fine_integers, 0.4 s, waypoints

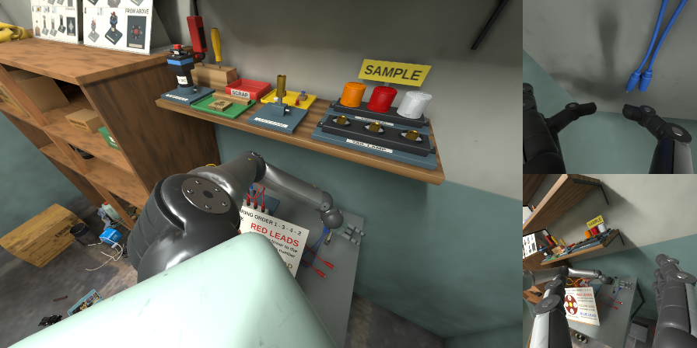R 408 -222 576, 51 86 -7, 80 -50 -34, 126, tips 0 -75 145, 23 74 147, 0 74 147, -23 74 147. L 624 310 41, 54 10 -84, -34 93 -11, 34, tips 0 26 129, 23 -103 129, 0 -25 131, -23 -101 131. Base. Head 61 43. Camera 94 72 811, 35 64 -68, 88 -48 0
40786,-22210,57551,-17141,-6154,-13048,12610,0,-7534,14508,2303,7364,14673,0,7364,14674,-2303,7364,14674,62439,30956,4087,-4862,25151,-47,3377,0,2606,12871,2303,-10276,12881,0,-2541,13089,-2303,-10067,13095,0,0,0,10672,7516

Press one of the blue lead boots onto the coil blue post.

40725,-22152,57575,-17130,-6163,-13057,12610,0,-7529,14510,2303,7360,14675,0,7360,14675,-2303,7360,14675,63080,30701,3307,-5095,25413,63,4608,0,3424,12961,2303,-10350,12797,0,-3261,13176,-2303,-10359,12803,-34,-24,-3,10649,7514
